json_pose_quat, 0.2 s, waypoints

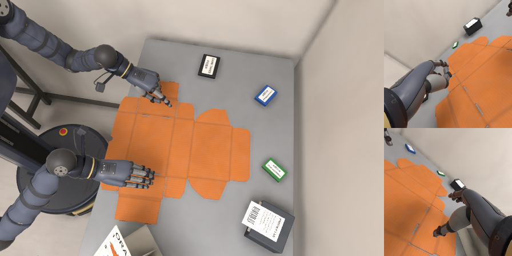R 563 -118 911, 30 4 -95, 94 13 31, 96, tips 21 -9 124, 21 107 124, 4 107 125, -13 107 122, -28 104 102. L 564 162 910, 30 -4 -95, -94 13 -31, 0, tips 33 -79 95, 29 -110 121, 6 -40 64, -10 -38 58, -22 -37 55. Base. Camera 762 -294 1732, -5 41 -91, 98 18 2
{"right": {"position": [0.563, -0.118, 0.911], "rotation": [0.103, 0.648, 0.746, 0.117], "gripper": 0.096, "thumb": [0.021, -0.009, 0.124], "index": [0.021, 0.107, 0.124], "middle": [0.004, 0.107, 0.125], "ring": [-0.013, 0.107, 0.122], "little": [-0.028, 0.104, 0.102]}, "left": {"position": [0.564, 0.162, 0.910], "rotation": [0.102, -0.647, 0.746, -0.117], "gripper": 0.000, "thumb": [0.033, -0.079, 0.095], "index": [0.029, -0.110, 0.121], "middle": [0.006, -0.040, 0.064], "ring": [-0.010, -0.038, 0.058], "little": [-0.022, -0.037, 0.055]}, "base": [0.000, 0.000, 0.000]}

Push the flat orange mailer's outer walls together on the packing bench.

{"right": {"rotation": [0.101, 0.652, 0.743, 0.113], "gripper": 0.035, "thumb": [0.060, 0.101, 0.076], "index": [0.026, 0.143, 0.098], "middle": [0.004, 0.152, 0.103], "ring": [-0.017, 0.143, 0.100], "little": [-0.040, 0.124, 0.084]}, "left": {"thumb": [0.033, -0.078, 0.094], "index": [0.029, -0.110, 0.122], "little": [-0.022, -0.038, 0.054]}, "base": [0.000, 0.000, 0.001]}
